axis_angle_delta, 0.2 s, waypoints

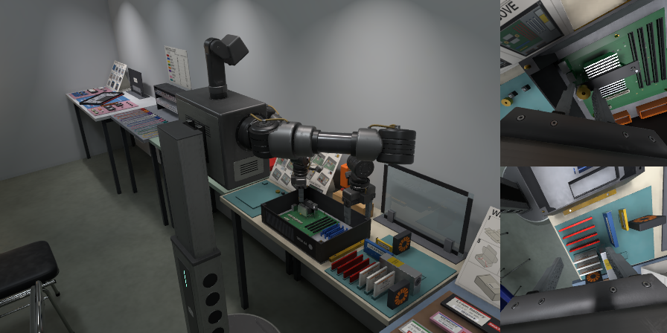R 372 -366 232, 0 0 -100, 99 -11 0, 80. L 471 83 85, 0 0 -100, -60 -80 0, 33. Base. Camera -601 -1277 1054, 46 78 -42, 84 -53 -7

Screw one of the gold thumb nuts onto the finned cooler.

right position: 0.0 0.0 0.0
left position: 0.0 0.1 0.0; rotation: 0.00 0.00 1.00 17.5; gripper: 1.5
base: 0.0 0.0 0.0
